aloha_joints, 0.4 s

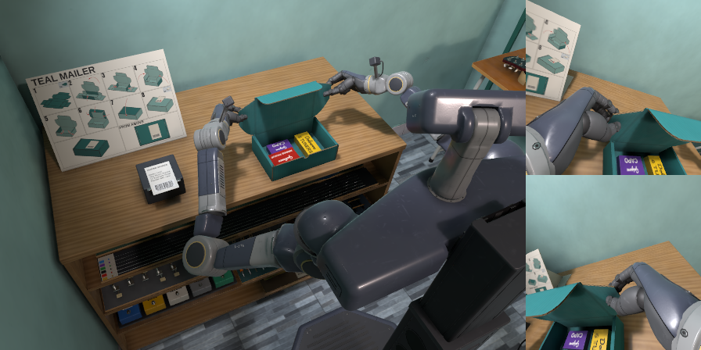R joints 44 60 -55 79 73 -50 47, 664 -152 995, 20 84 -50, 97 -23 0, 0, tips 15 40 124, 23 52 125, 8 53 125, -10 41 57, -22 41 52. L joints 46 62 -60 81 74 -47 51, 660 150 999, 21 -84 -50, -97 -24 0, 0, tips 15 -38 124, 24 -50 125, 3 -51 125, -9 -40 58, -21 -40 53. Torso joints 502. Base. Camera -267 511 1839, 60 -28 -75, -41 -91 1
[0.811, 1.080, -1.040, 1.406, 1.294, -0.818, 0.887, 0.00, 0.015, -0.038, 0.124, 0.024, -0.050, 0.125, 0.003, -0.051, 0.125, -0.009, -0.040, 0.058, -0.021, -0.040, 0.053, 0.771, 1.044, -0.962, 1.371, 1.282, -0.871, 0.827, 0.00, 0.015, 0.040, 0.124, 0.023, 0.052, 0.125, 0.008, 0.053, 0.125, -0.010, 0.041, 0.057, -0.022, 0.041, 0.052, 0.502, 0.000, 0.000, 0.000]

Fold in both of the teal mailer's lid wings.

[0.846, 1.037, -1.101, 1.592, 0.894, -0.827, 1.333, 0.00, 0.018, -0.062, 0.114, 0.020, -0.040, 0.120, 0.005, -0.039, 0.118, -0.010, -0.041, 0.057, -0.021, -0.041, 0.052, 0.803, 0.983, -1.009, 1.564, 0.900, -0.869, 1.238, 0.00, 0.018, 0.062, 0.113, 0.020, 0.041, 0.121, 0.005, 0.040, 0.118, -0.011, 0.043, 0.056, -0.022, 0.042, 0.051, 0.500, 0.000, 0.000, 0.000]
